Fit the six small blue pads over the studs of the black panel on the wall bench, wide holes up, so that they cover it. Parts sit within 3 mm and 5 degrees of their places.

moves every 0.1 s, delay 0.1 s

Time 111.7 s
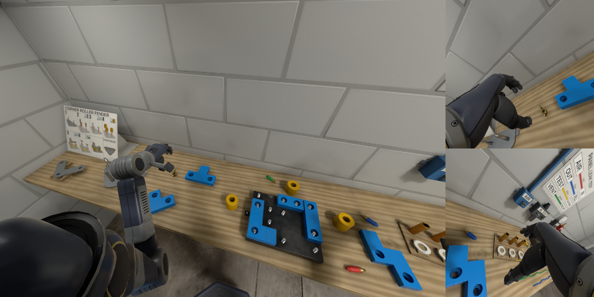C542 R664622281530594515568468566096t515488623i521606624m504606625r487607622l472604602e593619199 L438621367494594534488533407067t515494625i524412625m507412626r490460566l479460559e447635274 E517542

B498553501
B497555501
B498552501
B498544500
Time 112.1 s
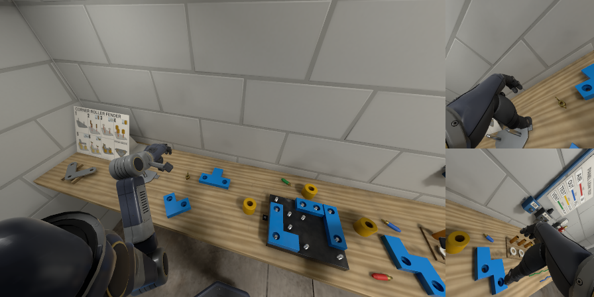C542 R665620281531594515568467566096t515488623i521606624m504606625r487607622l472604602e593619198 L438622367495594534488533406067t515494625i524412625m507412626r490460566l479460559e448635273 E517542

B499532500
B499516500
hold
hold
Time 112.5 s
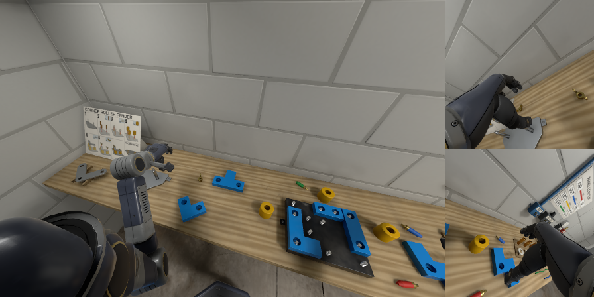C542 R666620281531594515568467566096t515488623i521606624m504606625r487607622l472604602e597619198 L439621367495594534488533406067t515494625i524412625m507412626r490460566l479460559e452635273 E517542

hold
hold
hold
hold
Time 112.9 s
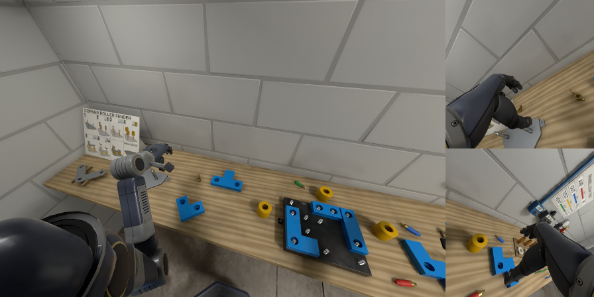C542 R664621281530594515568468566096t515488623i521606624m504606625r487607622l472604602e594619198 L438621367494594534488533406067t515494625i524412625m507412626r490460566l479460559e448635273 E517542

hold
hold
hold
E490506
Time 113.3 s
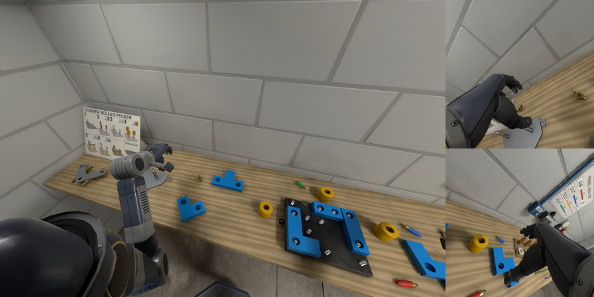C542 R665621281531594515568467566096t515488623i521606624m504606625r487607622l472604602e595619198 L438621367495594534488533406067t515494625i524412625m507412626r490460566l479460559e450635273 E517542

E464520
E431537
E404552
E394558
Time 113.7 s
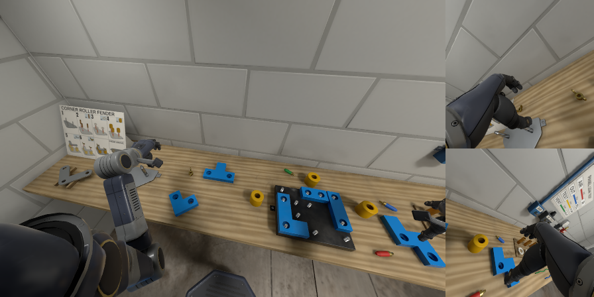C546 R657620302528594519559467574096t515488623i521606624m504606625r487607622l472604602e598618211 L422620359490594533500533406067t515494625i524412625m507412626r490460566l479460559e445634267 E509546

E405552
E434536
hold
hold
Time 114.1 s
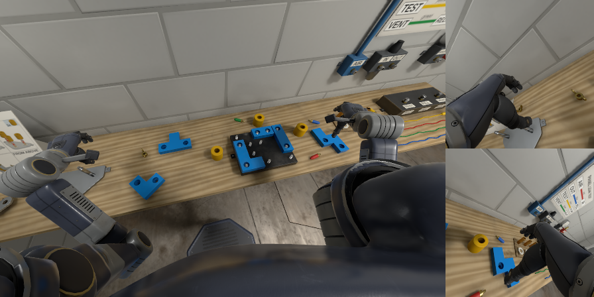C559 R616616361518594529525467591096t515488623i521606624m504606625r487607622l472604602e598614254 L377616319478594526537533413067t515494625i524412625m507412626r490460566l479460559e435630244 E486559

hold
hold
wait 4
Ri501500500r500487501l500497502
Ri502500500m501500500r500460494l502476507
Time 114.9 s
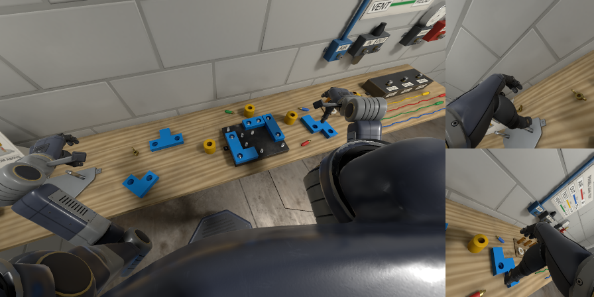C560 R610615367517594529520467592096t515488623i521606624m504606625r487607622l472604602e597614259 L373616313477594525542533415067t515494625i524412625m507412626r490460566l479460559e435630241 E483560

Ri502500500m502500500r502439468l506444494
Rm502500500r503449451l507439465
Rr502475453l504461454
Rr501495474l502490464
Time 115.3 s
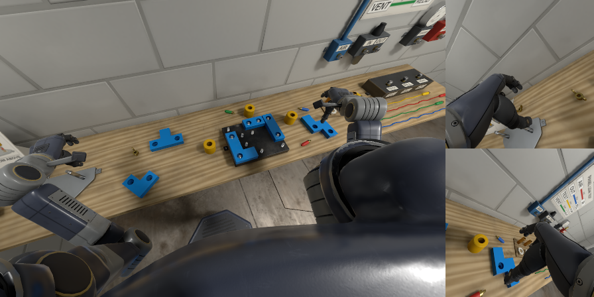C560 R610615367517594529520467592096t515488623i523606624m506606625r489545593l477549597e597614259 L373616313477594525542533415067t515494625i524412625m507412626r490460566l479460559e435630241 E483560

Rr500500490l500501488
Rr500500498l501500497
R499500499500499500500r500500499l501500498
R497504502498497501500l500501497
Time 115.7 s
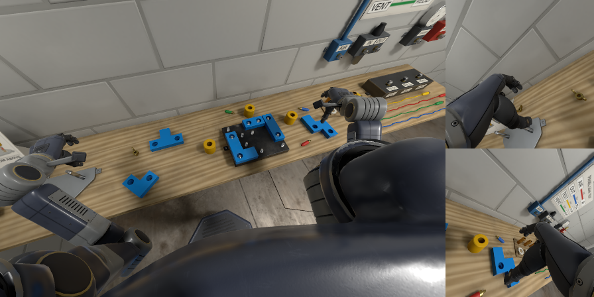C560 R610615367517594529520467592096t515488623i523606624m506606625r490540567l479538562e597614259 L373616313477594525542533415067t515494625i524412625m507412626r490460566l479460559e435630241 E483560

R493511505496494501500e508493504
R490519508494491502500e512489504
R488525509491488503500e516484506
R488529508490486504500e519480509
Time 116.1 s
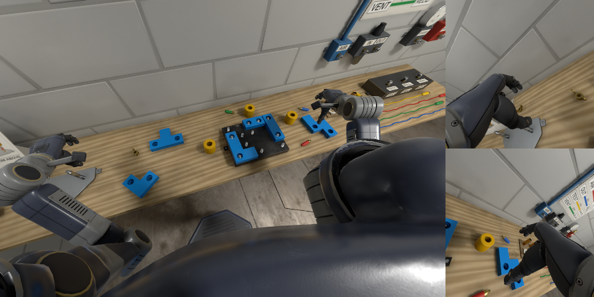C560 R607621369513596525513473596096t515488623i523606624m506606625r490540566l478539560e600611261 L373616313477594525542533415067t515494625i524412625m507412626r490460566l479460559e435630241 E483560

R491531507489486505500e520477511
R496531505489487505500e521473513
R502529503489489505500e521469515
R511525502490492505500e520466516
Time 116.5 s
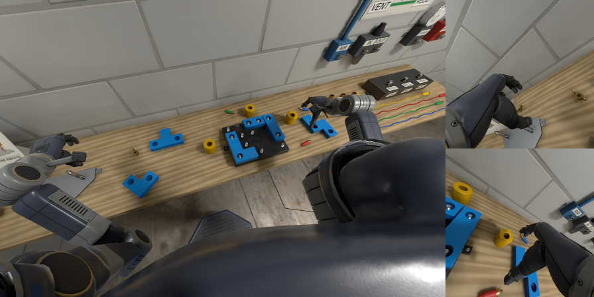C560 R603636372501600508491492599096t515488623i523606624m506606625r490540566l478539560e611597267 L373616313477594525542533415067t515494625i524412625m507412626r490460566l479460559e435630241 E483560

R520517503492495504500e518464517
R528510504495498503500e515464517
R533502506497501502500e512464517
R537495507499503500500e509466516
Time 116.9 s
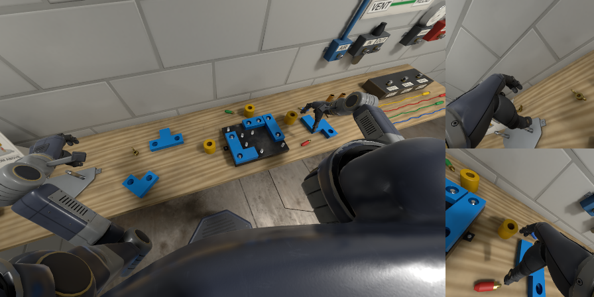C560 R611643374496600497485502599096t515488623i523606624m506606625r490540566l478539560e617585272 L373615313477594525542533415067t515494625i524412625m507412626r490460566l479460559e435630241 E483560

R538489508501504499500e506470515
R536485508502504498500e503475511
R531484507503504497500e502480509
R524486505502504497500e501483507
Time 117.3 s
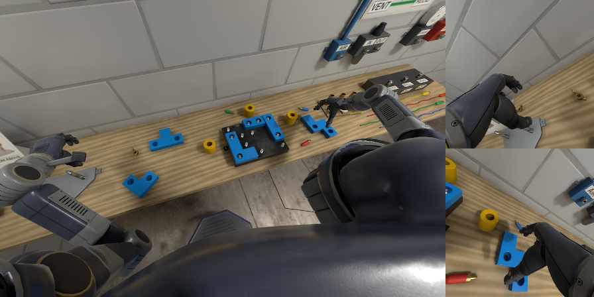C560 R627640377497600497490502600096t515488623i523606624m506606625r490540566l478539560e620572278 L373615313476594525542533415067t515494625i524412625m507412626r490460566l479460559e435630241 E483560

R516490503502503498500e501488506
R506494501
hold
hold
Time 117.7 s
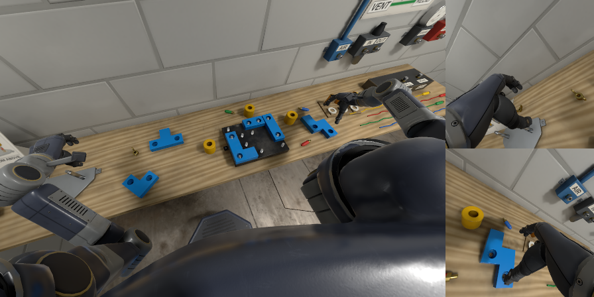C560 R635635379500600500494500600096t515488623i523606624m506606625r490540566l478539560e620566280 L373615313477594525542533415067t515494625i524412625m507412626r490460566l479460559e434630241 E483560

hold
hold
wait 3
R499513499t500505501i501492501m500495500
R499527499t500512501m500488500
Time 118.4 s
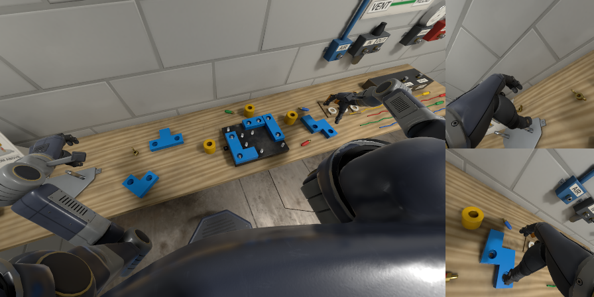C560 R635636380500600500494500600096t515488623i523605624m506606625r490540566l478539560e620566280 L373615313477594525542533415067t515494625i524412625m507412626r490460566l479460559e435630241 E483560

R499530499t500508501i500493501m500488500
R500524498t500506500i500495500m500495500
R500513498t500503500i500498500
R499503499t500510501i500495500m500497500r500500498l501500499
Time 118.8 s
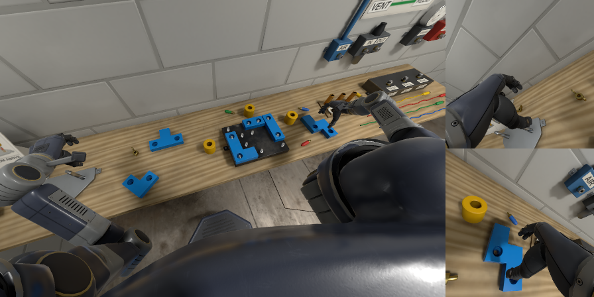C560 R635648379500600500494500600082t515498624i524595626m506595625r490540566l478539560e618574282 L373615313477594525542533415067t515494625i524412625m507412626r490460566l479460559e434630241 E483560

Rt500503500i500499500m500498500r500500499l501500500
Rt500499500r500500501
R499501499r500500501
R499510499
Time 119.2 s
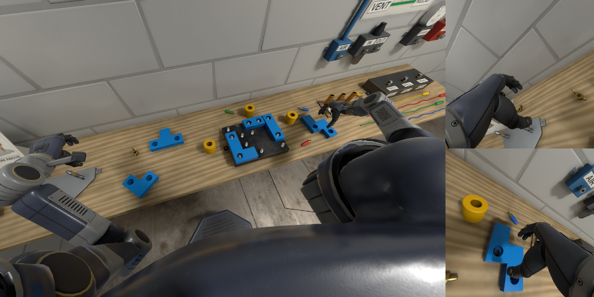C560 R635648380500600500494500600076t515502625i524593626m506593625r490540566l479539559e618575282 L373615313477594525542533415067t515494625i524412625m507412626r490460566l479460559e435630241 E483560

R499520499e495510506
R499522499
R500520499
R500514499
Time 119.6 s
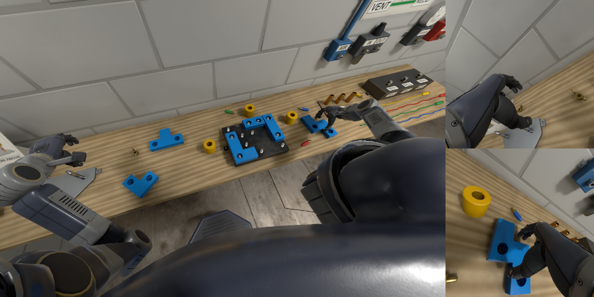C560 R635657380500600500494500600078t515500625i524593626m506593625r490540566l479539560e616579284 L373615313477594525542533415067t515494625i524412625m507412626r490460566l479460559e435630241 E483560

R500507498
R499502498
hold
hold
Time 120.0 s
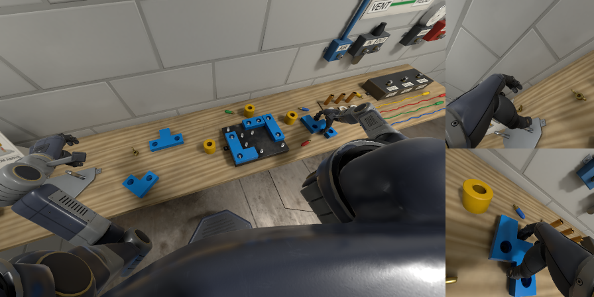C560 R635660379500600500494500600078t515500625i524593626m506593625r490540566l479539560e615582285 L373616313477594525542533415067t515494625i524412625m507412626r490460566l479460559e435630241 E483560

Rt500504500i500496500m500496500
Rt500511500i500489500m500488500
Rt500511500i500489500m500488500
Rt500511500i500489500m500488500
Rt500510500i500490500m500501500
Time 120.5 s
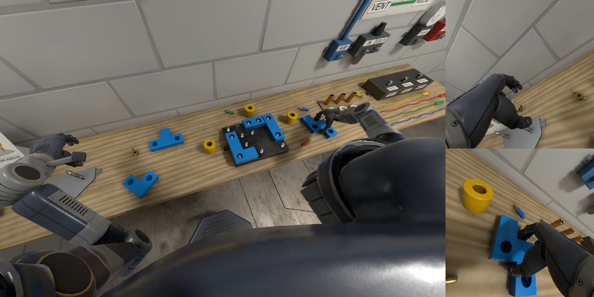C560 R635660379500600500494500600061t515509625i524584626m506585626r490540566l479539560e615582285 L373616313477594525542533415067t515494625i524412625m507412626r490460566l479460559e435630241 E483560

Rt499498500i500495500
Rt500499500i500500499m500498500
Rt500511499i499495499m500490499r500500498l500500499
Rt501525496i499489498m500484497r500500497l500500497
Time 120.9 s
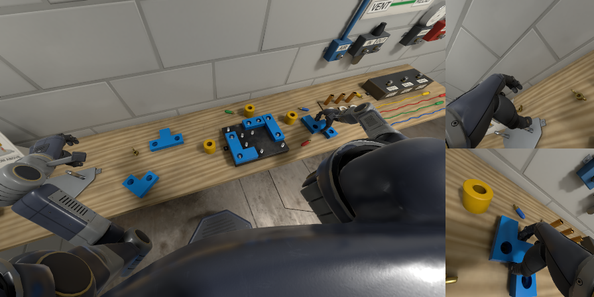C560 R635660379500600500494500600055t515510625i524578625m506583626r490540566l479539560e615582285 L373615313477594525542533415067t515494625i524412625m507412626r490460566l479460559e435630241 E483560

Rt502533492i499485497m500482495r500500497
R500498499t502532493r500500497l501500497
R500495499t502534492i498483497m499480495r500500497l501501498
R499491499t502533492i498483497r500500497l501501498
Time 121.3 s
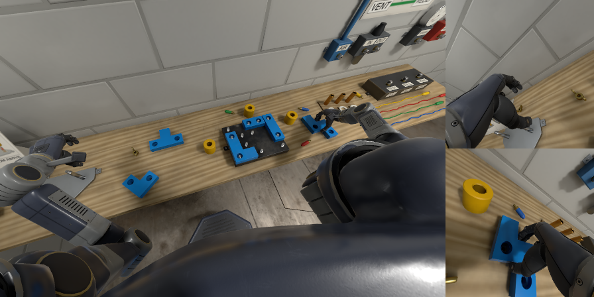C560 R635660379500600500494500600050t515513624i524576625m507581625r490540563l479539557e615582285 L373615313477594525542533415067t515494625i524412625m507412626r490460566l479460559e435630241 E483560

R499483499t502532492i498484497m499481495r500500497l500500498
R499477499t502530493i499486497m500483496l500500498
R499472499t501528494i499487497m500485496r500501497l500500498e507482497
R499473499t501527495i499488498l500501498e506482497
